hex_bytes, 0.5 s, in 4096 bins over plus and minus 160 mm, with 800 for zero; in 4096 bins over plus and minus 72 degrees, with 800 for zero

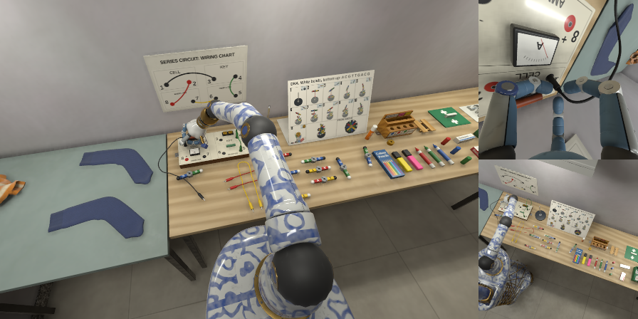R -253 753 674, -65 76 2, -76 -65 0, 20, tips 0 -18 133, 16 9 133, -16 9 133. Base. Head -14 53. Camera 814, 0 80 60, 100 0 0

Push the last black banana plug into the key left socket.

7F783F697800800800DB3800800800800800800800800800800800800800800
